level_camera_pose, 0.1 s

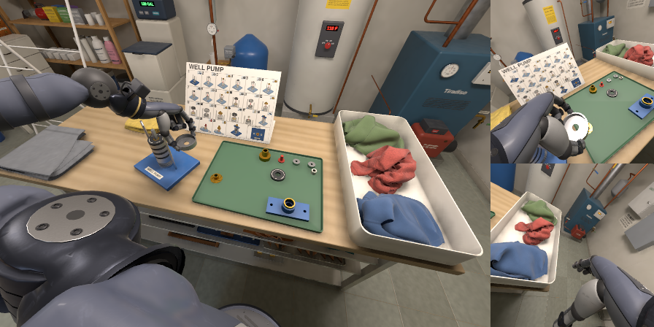R 537 311 107, 0 100 0, 59 0 81, 96, tips 15 -12 123, 21 106 124, 4 106 125, -13 107 122, -28 104 102. L -169 351 420, 34 93 -16, -43 0 -90, 34, tips 15 -13 124, 15 -80 125, 7 -44 63, -10 -42 56, -22 -42 51. Base. Head 36 47. Camera 585, 0 73 68, 100 0 0
R634578277500600500559500581096t500500500i500500500m500500500r500500500l500500500 L458588355534593484457500410034t500500500i500500500m500500500r500500500l500500500 B500500500 E500500

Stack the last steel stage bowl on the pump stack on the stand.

L451588360536593490472500404019t501484498i502516498r500500501l501500500
